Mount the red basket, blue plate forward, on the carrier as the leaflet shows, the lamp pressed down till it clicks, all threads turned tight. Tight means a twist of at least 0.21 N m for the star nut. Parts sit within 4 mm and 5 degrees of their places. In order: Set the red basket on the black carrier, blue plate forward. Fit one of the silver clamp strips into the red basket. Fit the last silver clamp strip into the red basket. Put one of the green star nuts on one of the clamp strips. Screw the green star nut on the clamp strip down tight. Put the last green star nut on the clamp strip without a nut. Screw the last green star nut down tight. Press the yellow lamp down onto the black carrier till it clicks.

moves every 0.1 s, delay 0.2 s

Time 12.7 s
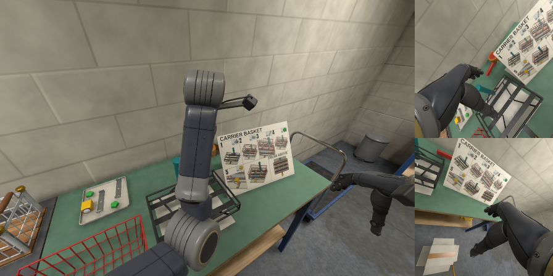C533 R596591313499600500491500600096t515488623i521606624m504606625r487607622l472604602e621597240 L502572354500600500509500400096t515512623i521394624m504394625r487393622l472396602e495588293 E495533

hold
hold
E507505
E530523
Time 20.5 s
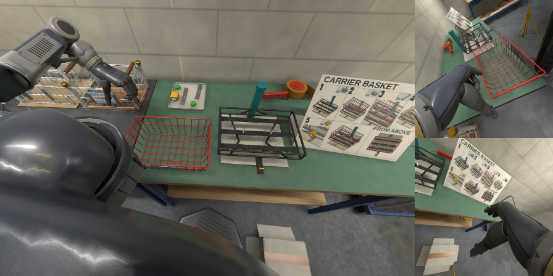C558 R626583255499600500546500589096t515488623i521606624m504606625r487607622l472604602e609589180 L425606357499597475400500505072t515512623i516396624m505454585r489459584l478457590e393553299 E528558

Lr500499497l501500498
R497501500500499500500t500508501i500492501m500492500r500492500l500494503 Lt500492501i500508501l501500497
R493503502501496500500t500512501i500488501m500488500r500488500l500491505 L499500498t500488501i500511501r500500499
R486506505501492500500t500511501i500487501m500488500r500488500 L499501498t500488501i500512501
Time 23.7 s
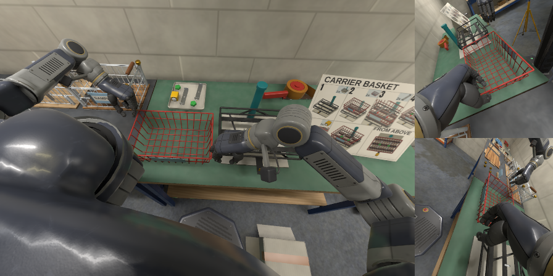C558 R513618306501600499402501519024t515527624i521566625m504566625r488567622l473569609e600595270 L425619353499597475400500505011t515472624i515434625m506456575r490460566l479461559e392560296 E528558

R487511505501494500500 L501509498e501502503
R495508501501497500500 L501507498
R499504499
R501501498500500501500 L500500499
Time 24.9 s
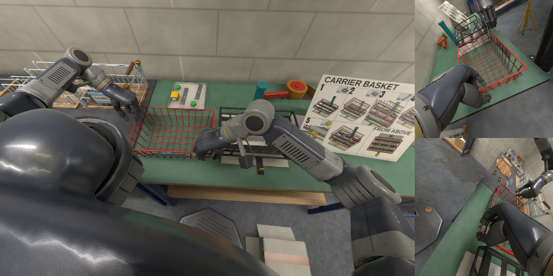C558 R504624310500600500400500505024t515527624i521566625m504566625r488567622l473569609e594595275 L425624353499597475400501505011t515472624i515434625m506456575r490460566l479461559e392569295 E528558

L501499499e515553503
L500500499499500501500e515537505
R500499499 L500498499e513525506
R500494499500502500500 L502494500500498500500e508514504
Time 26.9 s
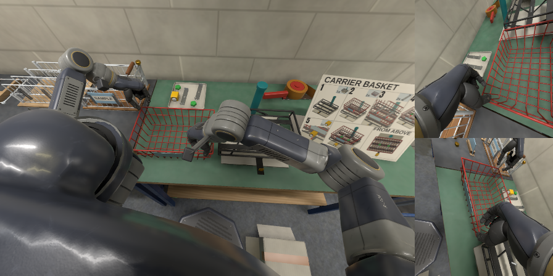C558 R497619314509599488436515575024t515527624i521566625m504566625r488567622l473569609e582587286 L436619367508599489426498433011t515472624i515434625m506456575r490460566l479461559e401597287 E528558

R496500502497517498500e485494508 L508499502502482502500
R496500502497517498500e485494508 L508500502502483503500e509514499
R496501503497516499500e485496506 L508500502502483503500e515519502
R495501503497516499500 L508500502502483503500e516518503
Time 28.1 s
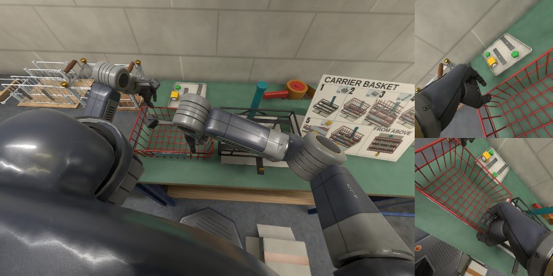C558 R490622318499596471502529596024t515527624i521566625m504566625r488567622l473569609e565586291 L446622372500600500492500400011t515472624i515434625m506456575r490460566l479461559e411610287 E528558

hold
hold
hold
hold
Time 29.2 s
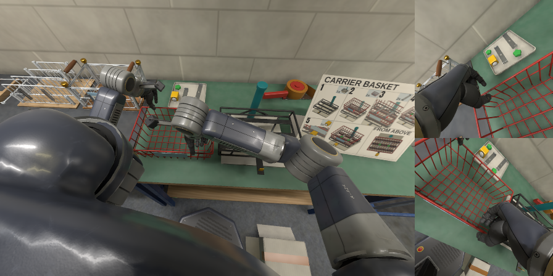C558 R490624318498595470505530595024t515528624i521566625m504566625r488567622l473569609e565587291 L446624372500600500495500400011t515472624i515434625m506456575r490460566l479461559e412611286 E528558

R501513495501499500500t500504500i500495500m500496500r500495500l500495500 L500512499t500495500i500505500
R500511495t500504500i500496500m500496500r500495500l500495500 L501511498t500495500
R500508496t500504500i500495500m500496500r500494500l500495500 L501508498501500500500t500495500i501505500
Rt500504500i500495500m500496500r500494500l500495500 Lt500495500i501505500
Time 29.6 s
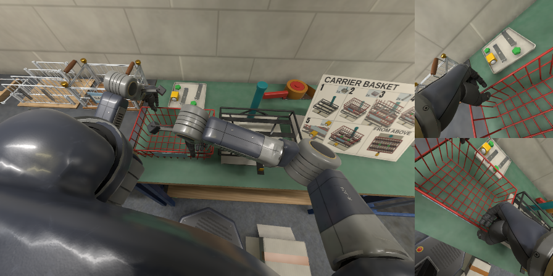C558 R490629316498596471504529595013t515533624i521560625m504561625r488560622l473563609e566590289 L446630372500600499495499400002t515465625i516440626m506456575r490460566l479461559e415614283 E528558

R501501498t500504500i500495500m500496500r500494500l500495500 Lt500495500i501505500
Rt500504500i500495500m500495500l500495500 Lt500495500i501505500
Rt500504500i500494500m500495500l500496500 Lt500496499i500503499m500500499
Rt500505500m500495500 Lt501487495i502513495m500500498r500500498l500499499
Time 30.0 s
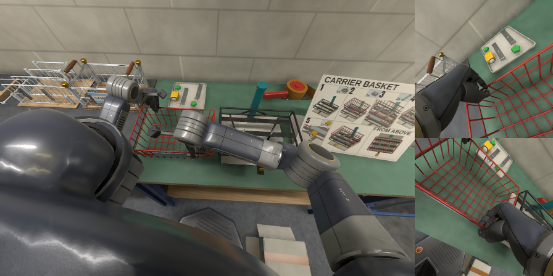C558 R490631316498596471504529596004t515538624i521555626m504557625r487553622l472556609e566591289 L446631372500600500495500400000t515459625i517445626m506456575r490460566l479461559e415615282 E528558

Rt500502499i500497499m500499499r500496500l500496500 Lt501484494i502516494m500500497r500500497l501500497
Rt501513495i499493497m500497498 Lt501493498i501506498m500500497r500500497l501500497
R500499498t503523489i499487494m500494496 L500498499t501491497i502508497m500500497r500500497l501500497
R500491498t504531485i499485492m500492496r501495497 L500491499t502479491i503519491m500500497r500500497e493493505
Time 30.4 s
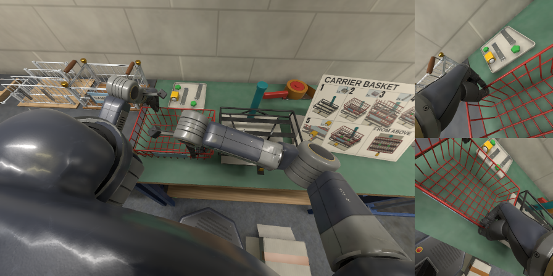C558 R490631316498596471504529596000t515539625i521552626m504555626r487551622l472552609e566591289 L446631372500600500495500400000t515457624i517448625m506456572r490460564l479461558e415615282 E528558

R500481498r501496498l501498499e498488506 L500481499t504469484i506529484m500500497r500500497l500500498
R500469499i499484492m500496499r501495497e497482508 L500469498m500500497r500500497l500500498
R501458499m500496499l502496499e495479509 L500458498m500500497l500500498
R501449499t505527487l502497499e494472511 L500449498m500500497r500499497l500499498
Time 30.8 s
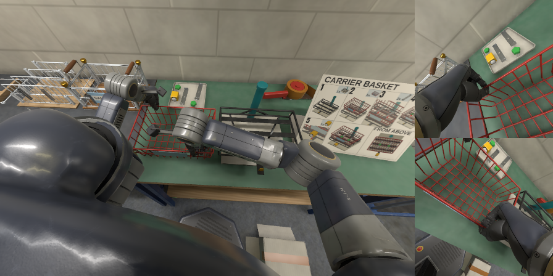C558 R490626316499596471504529596000t514543623i517550624m504550623r487549622l471551610e565586291 L446626372500600500495500400000t514456624i518449625m506456569r490460561l479461555e412611286 E528558

R503445498e499461512 L503445498m500500497l500499498
R512447498l501497499e510451510 L511447498m500500497
R523453498e522446505 L522452498m500499498r500499498l500499499
R538468497e539454496 L537467497m500499498
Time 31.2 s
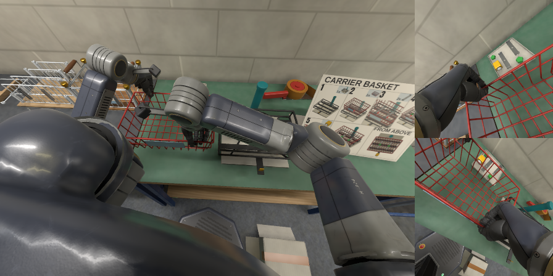C558 R491604315499596471503529596000t515542624i522549625m504548623r487549622l473551609e566570295 L447604372500600500495500400000t513455623i517449625m507456565r490459558l479460552e406598298 E528558

R549482496500501500500 L549481497l500499499
R555492496e555470479 L555492496r499498499e518486536
R555498496499501500500e555473474 L555497496e517479535
R555498496e548493472 L554498496500501500500e521476534
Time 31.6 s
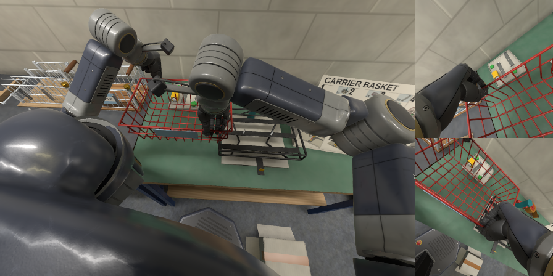C558 R508593315499596471504529596000t515542624i522549625m504548623r487548622l473550610e587555290 L464593371500600500495500400000t513455623i517449625m507455563r490459556l478459551e411588315 E528558

R553498496i497484492l501497499e544506470 L553498496e524472533
R554499496e541508467 L553498496e529475532
R555498496e538509464 L554498496e536482530
R555498496500502499500e534509462 L554499496e537477527
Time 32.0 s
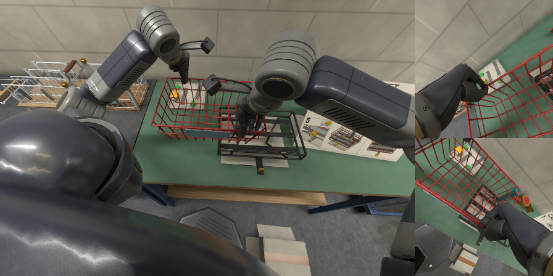C558 R532592314498596471504529596000t515542624i522549625m504548623r487549622l472550610e607554277 L488592370499600500494500400000t513455623i517449625m507455563r490457556l478459551e421576330 E528558

R554499496i498485493m501497498e529509462 L553499496e541476524
R549501496e524510463 L549500497e542487519
R544503497e518510465 L544503497e540494514
R538505497t504527487e515509470 L537506497
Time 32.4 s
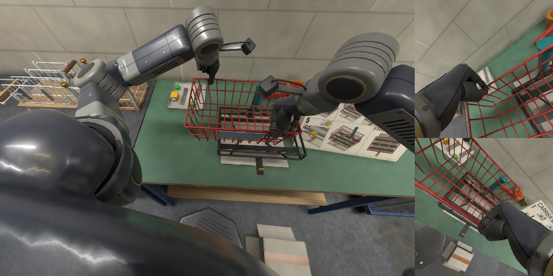C558 R556592313499596471505529595000t515542624i522549625m504548623r487549622l472550610e620558260 L512592369499600500494500400000t513455623i517449625m507455563r490457556l478459551e439568341 E528558

R531507497500502500500 L531508498
R522507498 L522508499
R514506499 L513507499
R506502499 L505503499
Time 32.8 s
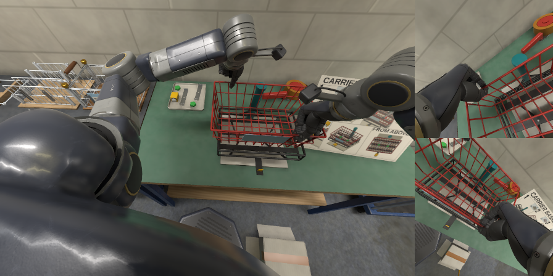C558 R571596312498596471506529595000t516542624i523549625m505548623r487549622l473550610e625564249 L528596369499600500494500400000t512455623i517449625m507455563r490457556l478459551e452568344 E528558

R501499499 L500500499t506472486
hold
hold
R499505499 L498505499
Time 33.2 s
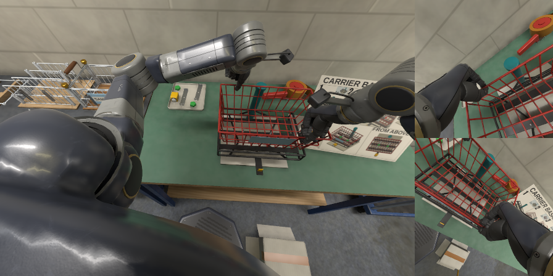C558 R574598312498596471506529595000t516542624i523549625m505548623r487549622l473550610e625565247 L531598369500600500494500400000t512455623i517449625m507455563r490457556l478459551e454569344 E528558

R499511500501500499500 L497511499501500499500
R499514500 L497514499
R499515500501501499500 L497514499501499499500
R499516499 L498515499
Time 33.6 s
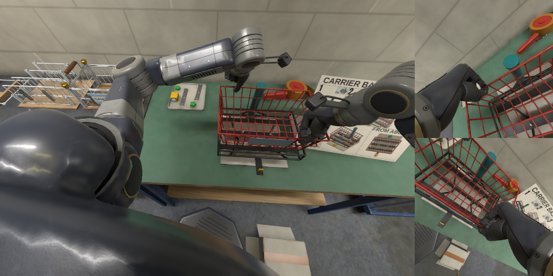C558 R574601313499596472505528596000t516542624i523549625m505548623r487549622l473550610e625567247 L530601369500600501494501400000t512455623i517449625m507455563r490457556l478459551e452572343 E528558

R499515499 L499515499
R500513499i497484492l500496499 L499513499
R500511499 L499511498e497504499
Rt504526488i497485493 L499506498
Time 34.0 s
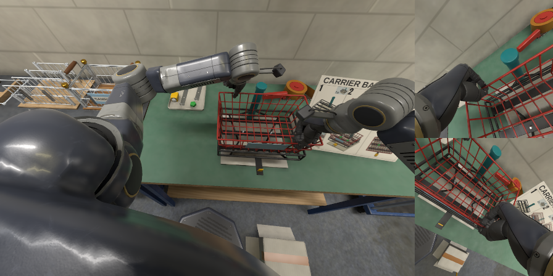C558 R574609313500596472506528596000t516542624i523549625m505548623r487549622l473550610e625571246 L530609369501600501495501400000t512455623i517449625m507455563r490457556l478459551e451576342 E528558

R500500499 L499500499
R500500498500501500500
hold
R500498499500501500500t504527487
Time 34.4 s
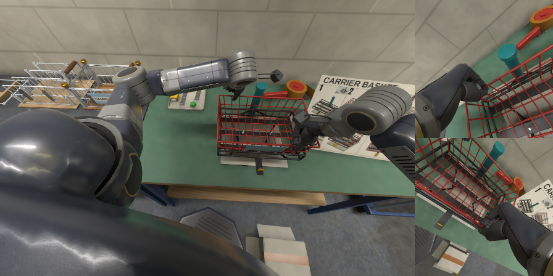C558 R574611313500596472505528596000t516542624i523548625m505548622r487548622l473550610e625572245 L530611369501600501495501400000t511455623i517450625m507455563r490457556l478459551e451576342 E528558

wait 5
Li506526485
Rt504526487i496486493 Lt507473485
Rt503524488i497487493m500498499 Lt506475486i506524486
R499499499500500500500t501511495i498495497m500499499r501498499l500499499 L499500499t502489494i503510495
Rt499498500i502502501m500501500r500501500l500501500 Lt499503499i501496501
Rt500496500i505504501m500502500r500502500l500502500 Lt499505500i501494502
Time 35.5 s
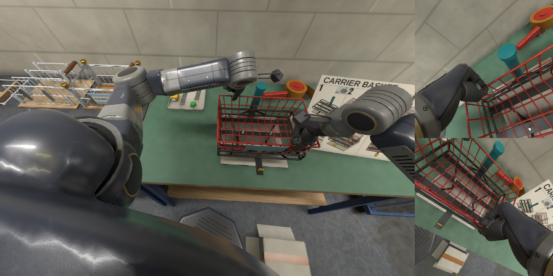C558 R574611313501596472505528596000t515542624i520549625m505548623r487549622l472550610e625572246 L530611369501600501495501400000t511456623i517450624m507455563r490457556l478459551e451576342 E528558

Rt499495500i503505501m500503500r500503500l500503500 Lt500513501i498488502m500501504r500501504l500500502
Rt499495499i502506500m500504500r500503500l500503500 Lt502515501i499488501m500501506l500501503
Rt500491500i502514500m500512501r500510500l499514501 Lt503512501i498491500r500502507l501502506
Rt500486501i501522500m500517502r500520500l499525499 Lt503505501m500500506r500500504
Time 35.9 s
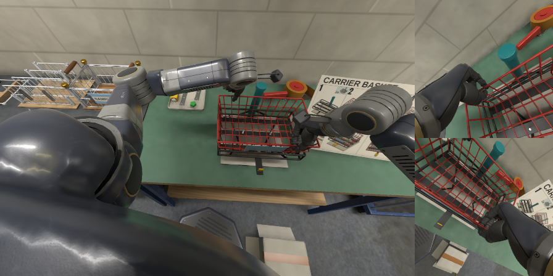C558 R574611313501596472505528596000t515537624i523551625m505549622r487552622l473552610e625572246 L530611369501600501495501400000t511464623i518441626m507456565r490458558l478459552e451576342 E528558

Rt500489501i500523500m499521503r500516500l500521498 Li499499500m500500506r500499503l500500503
Ri497518499m498523503l501508498 Lt501499500r500500502l500500502
Ri497502500m498510501l500499500 Li499501500
Ri498495501m500499501l500497501
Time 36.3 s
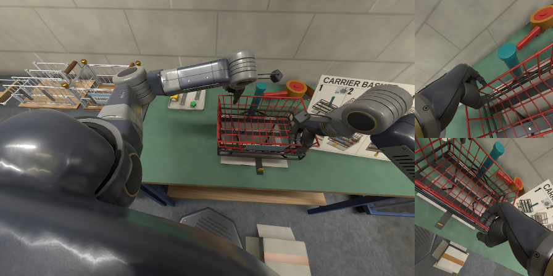C558 R574611313501596472505528596032t514524624i524573625m505568624r487569622l473575609e625572246 L530611369501600501495501400011t514472624i516435626m507456572r490458563l478460557e451576342 E528558

Rm500494500 Lt501499501r500501501l501500501
Rt501501500i500495500l500499500
Rm500497500 Lr500501501
Ri500499500 Lt500499500r500500501l500500501
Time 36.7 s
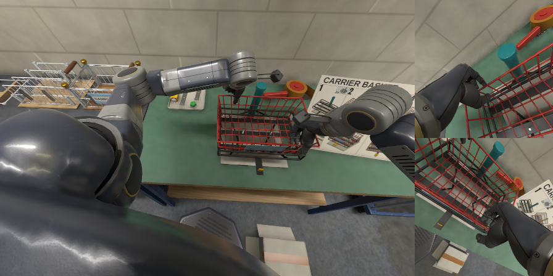C558 R574611313500596472505528596033t514523624i521571625m504571625r487570622l473572609e625572246 L530611369501600501495501400009t514471624i516436626m507456574r490459565l479461559e451576342 E528558

R500500499 Lr500500501
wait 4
L499498499
R499498500 L499497499
R499495500 L499495499
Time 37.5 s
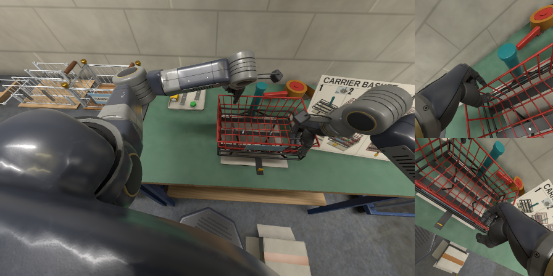C558 R574611313501596472505528596030t515524624i521570625m504569625r487570622l473572609e625572246 L530611369501600501495501400008t515470624i516436626m507456574r490460566l478461560e451576342 E528558

R500492501 L499492499
R500490502 L500489499
R499487503 L500486499
R500485503 L498485501
